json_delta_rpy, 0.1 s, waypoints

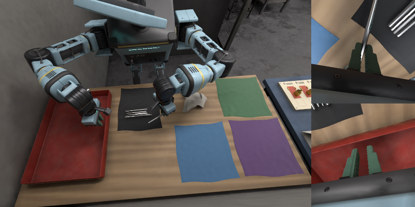R 556 -238 955, 0 0 -100, 100 -5 0, 17. L 527 72 931, 1 0 -100, -88 -47 -1, 9. Base. Camera 862 28 1597, -51 1 -86, 8 100 -4

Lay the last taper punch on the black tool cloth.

{"right": {"position": {"x": 8.0, "y": -0.7, "z": 0.0}, "rotation": {"roll": 0.0, "pitch": -0.1, "yaw": 0.5}}, "left": {"position": {"x": -23.3, "y": -38.2, "z": 0.0}, "rotation": {"roll": -0.3, "pitch": 0.0, "yaw": -7.9}, "grip": 0.00}, "base": {"forward": 0.0, "left": 0.1, "turn_left": 0.0}}
